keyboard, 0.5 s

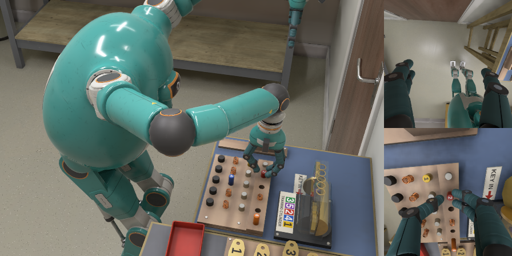R 192 941 938, -1 100 0, 97 1 -25, 14, tips 0 -16 145, 12 15 147, -12 15 147. L 315 771 1367, 0 100 0, -22 0 -98, 126, tips 0 75 145, 12 -74 147, -12 -74 147. Base. Camera 974, 0 65 76, 100 0 0

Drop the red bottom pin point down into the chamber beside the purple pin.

R> f9 x13 thumb 0 4 0 index 0 -5 0 middle 0 -4 0
